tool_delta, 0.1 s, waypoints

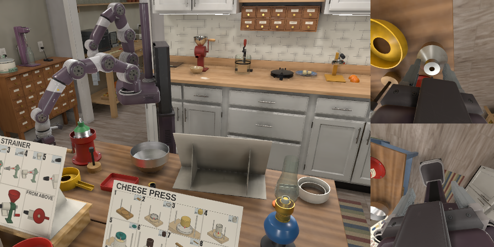R -573 483 1784, 0 100 0, -17 0 99, 94. L -686 722 1244, 1 100 1, -76 0 65, 59. Base. Camera 1588, -1 40 91, 100 1 0

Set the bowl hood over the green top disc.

R500499499500500500500 L500500504500500498500 B500500500
